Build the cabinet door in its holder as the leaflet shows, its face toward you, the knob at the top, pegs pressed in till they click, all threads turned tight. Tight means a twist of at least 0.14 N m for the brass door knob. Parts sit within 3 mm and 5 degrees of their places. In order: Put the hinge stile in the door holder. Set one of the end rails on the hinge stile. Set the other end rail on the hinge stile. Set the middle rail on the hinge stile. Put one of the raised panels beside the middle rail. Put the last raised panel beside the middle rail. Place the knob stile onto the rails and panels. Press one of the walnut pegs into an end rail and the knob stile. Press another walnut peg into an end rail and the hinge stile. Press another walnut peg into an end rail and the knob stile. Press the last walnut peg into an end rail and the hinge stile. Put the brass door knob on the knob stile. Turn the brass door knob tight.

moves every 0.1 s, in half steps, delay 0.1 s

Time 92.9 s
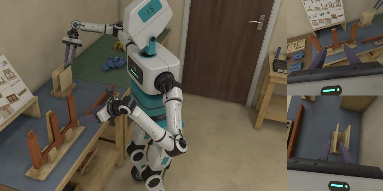C534 R373744706480588457406495533034e460697741 L436713519427553542550500586066e540729488

R490528485
R488534480
R489544476502498500500
R489550475
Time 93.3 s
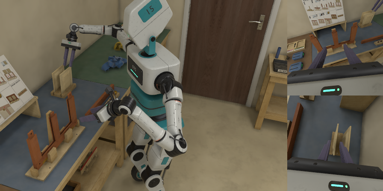C534 R370749702481588457405495532034e458697740 L436713519427553542550500586066e540730488

R489552476500500500500
R488546478
R492540481
R494530485
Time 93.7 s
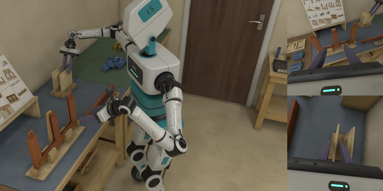C534 R368760697481588457405495531034e454698739 L436713519427553542550500586066e540730488

R495522489
R497514494
R498506498
hold
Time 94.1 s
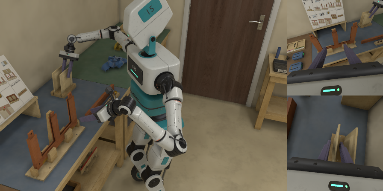C534 R367766694481588457405495531034e453699738 L436713519427553542550500586066e540730488

hold
R500500500500500500466
hold
hold
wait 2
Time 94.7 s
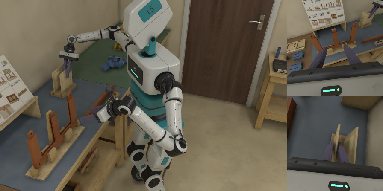C534 R367766694481588457405495532012e453699738 L436713519427553542550500586066e540730488

hold
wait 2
R500482500
R500464498
R501444490498500500500
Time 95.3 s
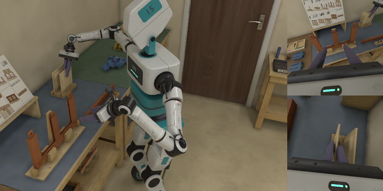C534 R367763694481588457405495532012e453699738 L436713519427553542550500586066e540730488

R499432476494498497500
R490432448493498495500
R479438423491498495500
R475450408493498495500
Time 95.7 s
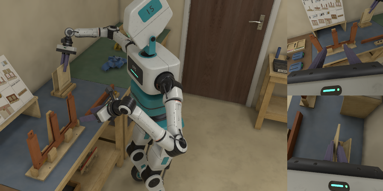C534 R365749686484587453405499531012e450698736 L436713520427553542550500586066e540730488

R473456402495498495500
R478456401494498497500
R488454402494500497500
R500452401496500498500
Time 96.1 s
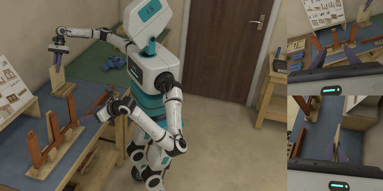C534 R360738662488585449405504530012e435699726 L436713519427553542550500587066e540729488

R506452400496498498500e463486459
R510452400e461482457
R514452403498498498500e463482455
R516452403498498498500
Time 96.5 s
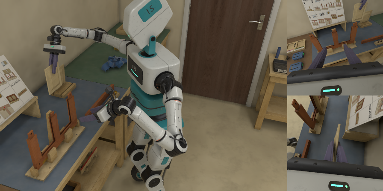C534 R362729643490585448404506529012e428697719 L436713519427553542550500587066e540729488

R518450401
R522452404498500498500
R526452404
R528452405
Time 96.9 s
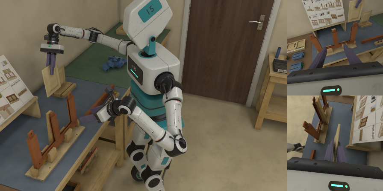C534 R366718621492585447404508528012e421693707 L436713519427553542550500587066e539729488

R529452407500498500500
R531452407
R533452407502500500500
R537454410
